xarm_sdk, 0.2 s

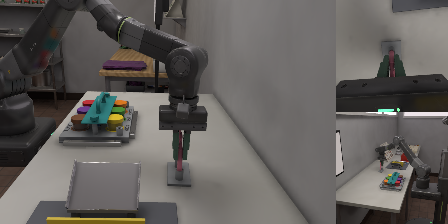R 630 -345 937, 0 0 -100, -100 3 0, 11. Base. Camera 558 -970 1268, 6 94 -33, 100 -5 4
arm.set_servo_cartesian([630.3, -344.6, 937.4, 179.9, 0.0, -91.6])
arm.set_gripper_position(87)
base.move(0.0, 0.0, 0.0)

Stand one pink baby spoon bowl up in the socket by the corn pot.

arm.set_servo_cartesian([631.3, -344.6, 948.2, 179.9, 0.0, -91.6])
arm.set_gripper_position(71)
base.move(0.0, 0.1, 0.0)
